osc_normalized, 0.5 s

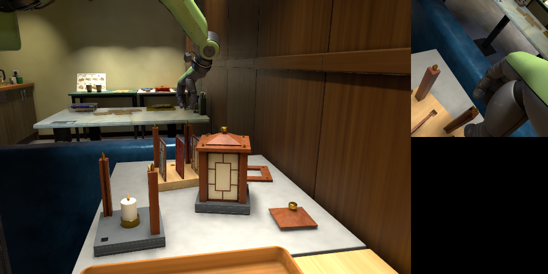R 396 -505 262, -1 0 -100, 46 89 -1, 37, tips 15 21 124, 23 73 125, 6 73 125, -10 40 66. Base. Camera -491 -992 402, 88 41 -25, 43 -90 0

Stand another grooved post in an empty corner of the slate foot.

[0.196, 0.124, 0.002, 0.004, -0.007, -0.448, 0.24, 0.000, 0.000, 0.000, 0.000, 0.000, 0.000, 0.000, 0.000, 0.000, 0.000, 0.000, 0.000, 0.000, 0.000, 0.000]
